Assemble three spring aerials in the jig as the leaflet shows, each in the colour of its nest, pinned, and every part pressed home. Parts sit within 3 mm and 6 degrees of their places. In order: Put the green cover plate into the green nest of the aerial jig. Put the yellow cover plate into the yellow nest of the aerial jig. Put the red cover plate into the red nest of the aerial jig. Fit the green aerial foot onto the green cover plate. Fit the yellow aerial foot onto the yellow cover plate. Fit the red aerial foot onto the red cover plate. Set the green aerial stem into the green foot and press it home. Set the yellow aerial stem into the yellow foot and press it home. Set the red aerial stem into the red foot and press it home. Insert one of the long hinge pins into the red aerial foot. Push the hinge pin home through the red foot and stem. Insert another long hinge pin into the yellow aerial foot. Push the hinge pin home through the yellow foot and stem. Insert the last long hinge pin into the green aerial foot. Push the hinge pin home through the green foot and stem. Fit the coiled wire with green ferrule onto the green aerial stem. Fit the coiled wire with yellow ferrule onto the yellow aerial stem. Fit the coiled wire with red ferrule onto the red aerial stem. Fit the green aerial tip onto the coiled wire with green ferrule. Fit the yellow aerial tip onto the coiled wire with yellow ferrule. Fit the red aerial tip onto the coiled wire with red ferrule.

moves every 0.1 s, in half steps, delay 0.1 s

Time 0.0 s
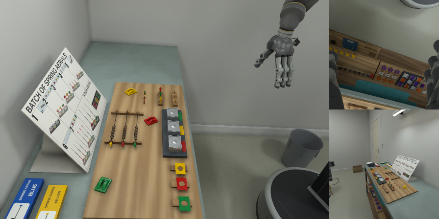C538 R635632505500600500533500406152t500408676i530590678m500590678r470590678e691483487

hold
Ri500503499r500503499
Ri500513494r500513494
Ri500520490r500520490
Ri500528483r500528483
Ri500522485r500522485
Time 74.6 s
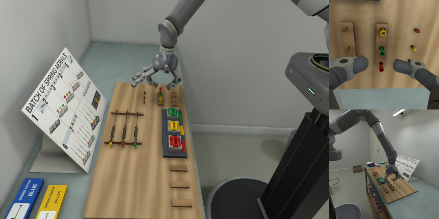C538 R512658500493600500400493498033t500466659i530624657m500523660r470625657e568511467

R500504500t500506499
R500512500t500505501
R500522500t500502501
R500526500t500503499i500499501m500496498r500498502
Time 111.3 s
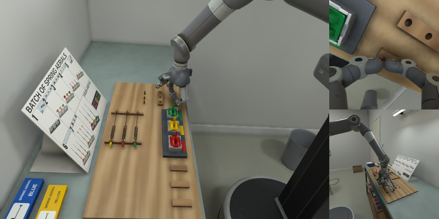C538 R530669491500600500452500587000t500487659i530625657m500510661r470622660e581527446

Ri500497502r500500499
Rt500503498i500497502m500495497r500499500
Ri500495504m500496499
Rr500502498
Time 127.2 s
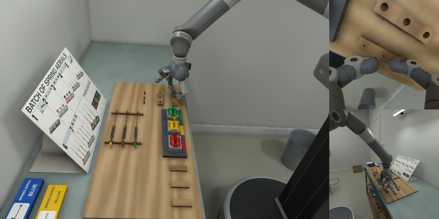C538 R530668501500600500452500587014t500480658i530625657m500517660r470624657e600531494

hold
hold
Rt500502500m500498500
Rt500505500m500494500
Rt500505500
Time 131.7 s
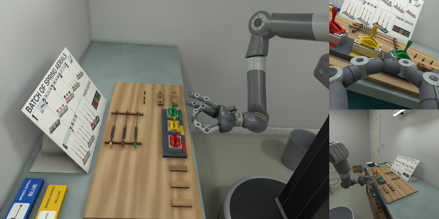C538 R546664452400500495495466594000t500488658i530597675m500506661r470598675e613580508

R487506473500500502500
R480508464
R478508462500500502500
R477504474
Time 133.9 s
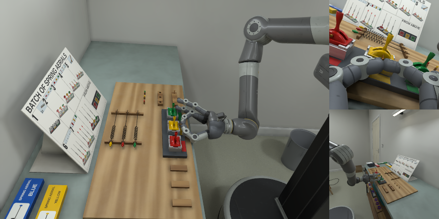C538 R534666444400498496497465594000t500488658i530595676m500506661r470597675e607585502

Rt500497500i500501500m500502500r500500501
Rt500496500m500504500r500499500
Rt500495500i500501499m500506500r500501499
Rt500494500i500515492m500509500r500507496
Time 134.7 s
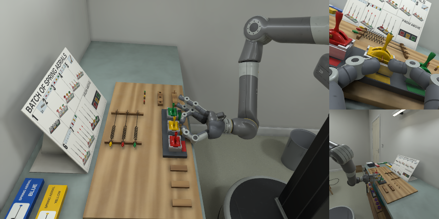C538 R534666444400498495496466594012t500481657i530615665m500516660r470618663e607584502

R506496503499486494500i500510492
R509490509499476488500t500499501
R508484515498472484500t500500501e469400493
R500482516500474484500
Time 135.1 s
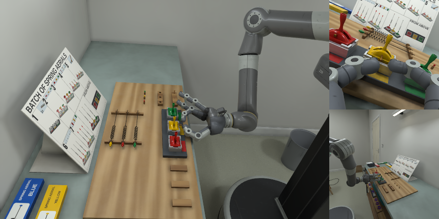C538 R535664446402506480479467592013t500481658i530625657m500517660r470623658e603570501

R485488508
R474496503500496498500
R474500499
R476500501
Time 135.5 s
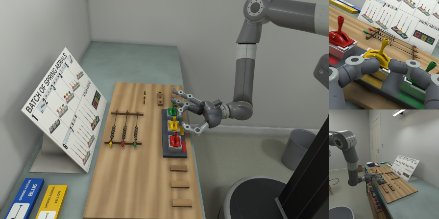C538 R531663446404510474472468591012t500481658i530625657m500517660r470623658e599563499

R486500500
hold
hold
R504498502t500499500m500501500
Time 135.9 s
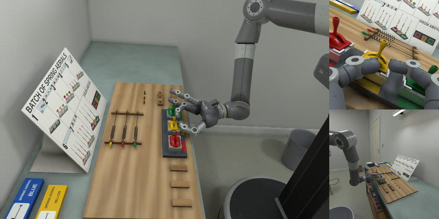C538 R529663446404510474472468591012t500481657i530625657m500517660r470623658e599563498

R513494505
R525478507500500498500r500502498
R530462517501500494500t500499500
R519468542501502476500e522406518
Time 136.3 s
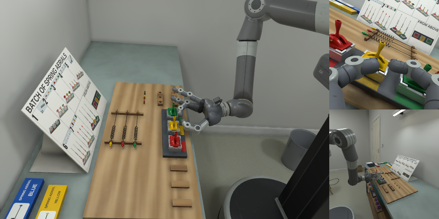C538 R534658449404512474471469591013t500480658i530625657m500517660r470623659e601557501

R505486566499506458500e532380517
R499496579500508448500e521366490
R497502581502506443500
R492504577502506443500
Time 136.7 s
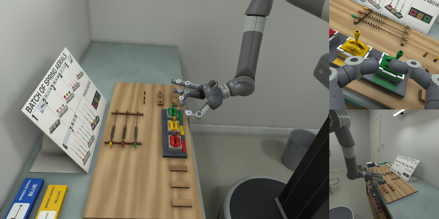C538 R534658465414545478466480592014t500480658i530625657m500517660r470623659e605530499

R490502574504508445500
R491502569505506451500
R492502559505506457500
R493504551506506463500
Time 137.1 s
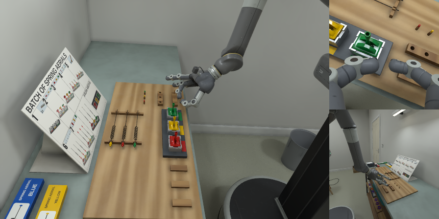C538 R533659479434573484465490593014t500480658i530625657m500517660r470623659e606513489

R493504543504504467500
R496506539505504469500e539506546
R498504536505504473500e561526580
R498504534504502477500e573550595
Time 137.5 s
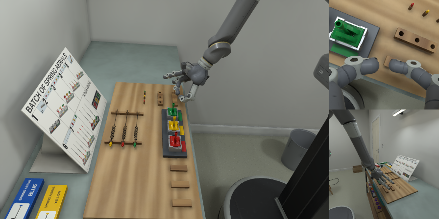C538 R532660488452587488466494594014t500480658i530625657m500517660r470623659e614514498

R496500533504502481500e570562589
R494498533504504481500e545552558
R495500531504504481500e510530521
R497504528504502477500e486518500
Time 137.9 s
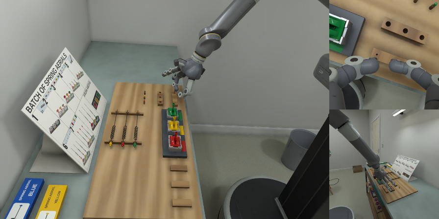C538 R531660495464593492468496595014t500480658i530625657m500517660r470623659e623525511

R493508549506504465500e455514477
R491510565509506455500e425520454
R488508558507506457500e422524446
R491502543506504467500e435526455
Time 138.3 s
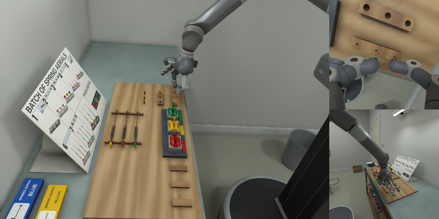C538 R530662508492600497471500596014t500480658i530625657m500517660r470623659e611529504

R497500525506502481500e463518474
hold
hold
hold
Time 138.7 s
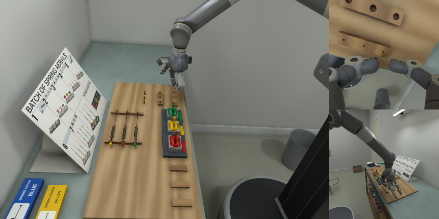C538 R529662511500600500472500596014t500480658i530625657m500517660r470623659e606532501

R500516498
R500530498
R500532498
R500524500
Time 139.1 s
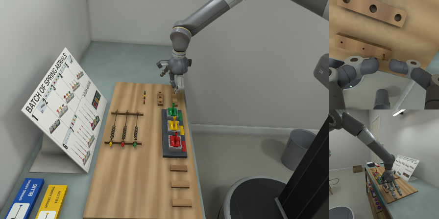C538 R529667510500600500471500596014t500480658i530625657m500517660r470623659e605535501

R500514500
R500504500500502500500
hold
hold
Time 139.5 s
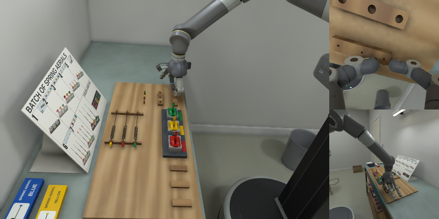C538 R529669510500600500472500596014t500480658i530625657m500517660r470623659e604536500

hold
Rt500504500m500496500r500502498
Rt500505500m500495500
Rm500495500
Rt500504500m500495500
Rt500504500m500495500
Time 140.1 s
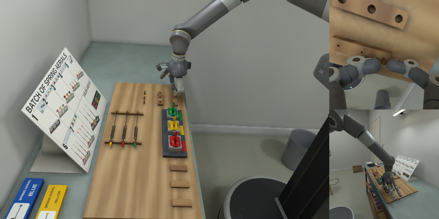C538 R529669510500600500472500596005t500484658i530625657m500513660r470622659e604536500

Rm500495500
Rt500504500m500496500
Rt500501499i500499501m500496498r500502498
Rt500501498i500496503m500495497r500501499
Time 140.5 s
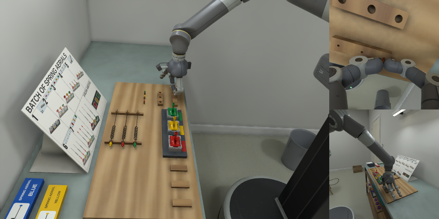C538 R529669510500600500472500596000t500487658i530625657m500509661r470622659e604536500

Rt500503498i500495505m500494497r500499500
Ri500495505m500496498
Ri500496503r500500499
Ri500499501
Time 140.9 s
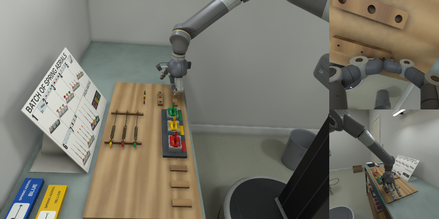C538 R529669510500600500472500596000t500487657i530620661m500507659r470617664e604536500

Ri500501499r500504497
R500494500
R502484500
R504466496501500506500
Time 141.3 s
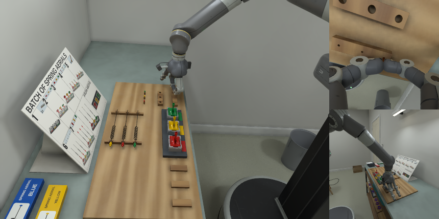C538 R529668510500600500472500596000t500488657i530617664m500507659r470619662e605535500

R507456489502498514500
R512468481501498524500e551448523
R517488474500498534500r500499500e557454528
R517500470500498540500e546452513
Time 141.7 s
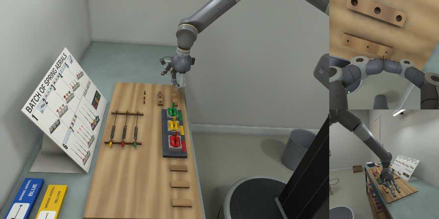C538 R531661507486599501472495596000t500488657i530617664m500507659r470620661e614524504

R513500472500498534500
R510500477499498524500r500498502
R508502483500498520500
R510506483500498518500
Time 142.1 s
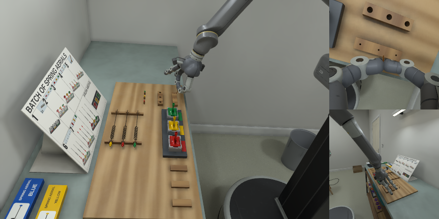C538 R533661502464593500472489595000t500488657i530617664m500507659r470618662e615515500

R510502481498498518500r500499501
R508500481498500518500i500502498
R508498483500500522500i500501499r500501499
R510498479501498528500
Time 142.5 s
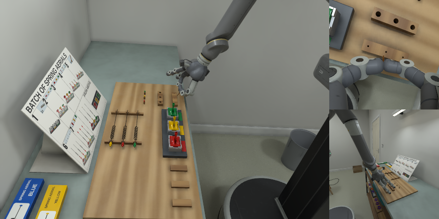C538 R535661498451587499473486595000t500488657i530616665m500507659r470617664e604510483

R512500477502498534500e485516496
R513504474502498536500r500499501e504530534
R517506470503498542500i500504497r500498501e522550572
R520506462501496548500r500499501e544578606
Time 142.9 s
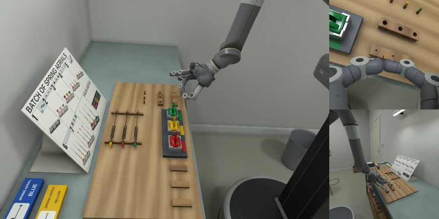C538 R537661493431573499476479595000t500488657i530614666m500507659r470617663e604516488

R520506458500496552500i500505496r500501499e555608619
R518506458500496556500r500500499
R518508458500496556500r500502498
R516510458498496555500
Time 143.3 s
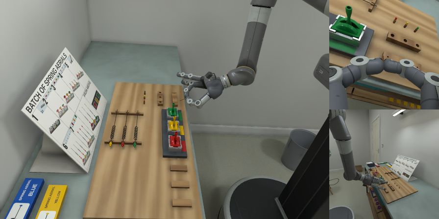C538 R542662484409542497483470594000t500488657i530619662m500507659r470614666e613541510

R516510458498496553500
R514510464499498548500e522634518
R511508469500498540500
R504506477499498526500
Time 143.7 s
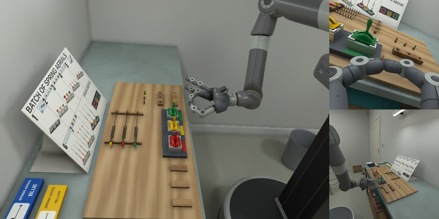C538 R545663476400508495493466594000t500488657i530619662m500507659r470615665e619568516

R501502494
hold
hold
Ri500499500r500503497
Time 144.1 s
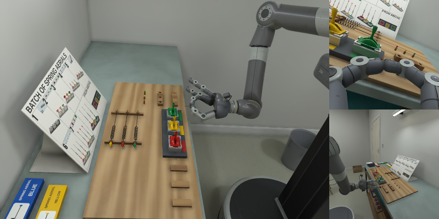C538 R545664475400500495495466594000t500488657i530619662m500507659r470615665e621573516

Rr500503498
R500500496500498502500
R494502481i500502498
R486502467500500504500
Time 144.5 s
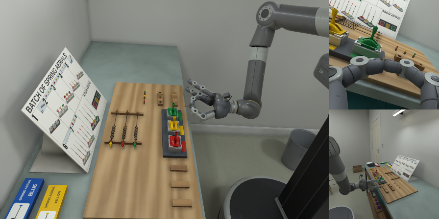C538 R545664474400499494495466594000t500488657i530613667m500507659r470616665e621574516

R480500462
R478500464500500504500
R476500479
R477500492
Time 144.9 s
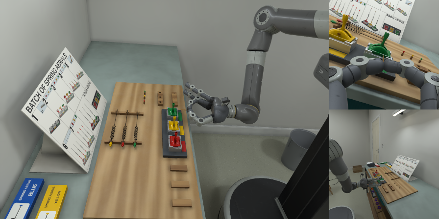C538 R541664466400497494496466594000t500488657i530612668m500507659r470616664e618578513

R482500498
R486500500
R488500501
R488500501
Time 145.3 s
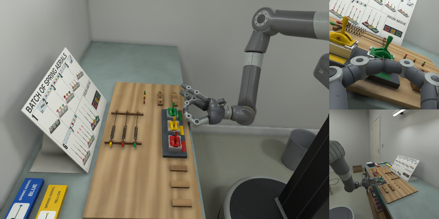C538 R537664466400496494496466594000t500488657i530612668m500507659r470617664e616578512

hold
hold
hold
R496500500
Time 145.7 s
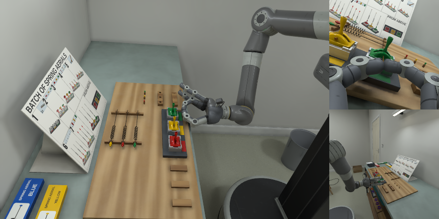C538 R536664466400497494496466594000t500488657i530612668m500507659r470617664e616578512

R490500499
R486500500
R488500499
hold
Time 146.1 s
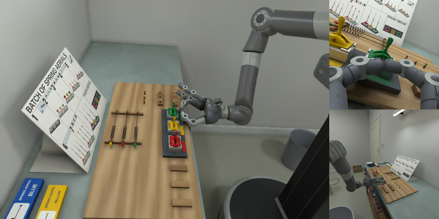C538 R533664466400497494496466594000t500488657i530612668m500507659r470617664e615578511

hold
hold
Rt500501499i500503498m500498499r500501500
Rt500501500i500501500m500499500r500501500
Rt500498500m500502500
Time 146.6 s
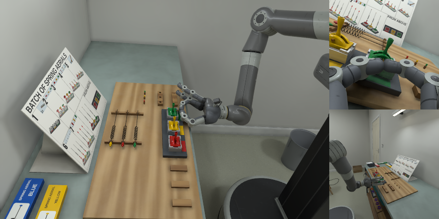C538 R533664466400497494496466594000t500488657i530612668m500507659r470616664e615578511

Rt500497500m500503500
Rt500493500i500503498m500508500r500501499
Rt500495500i500508494m500507500r500504496
Ri500509493r500506495
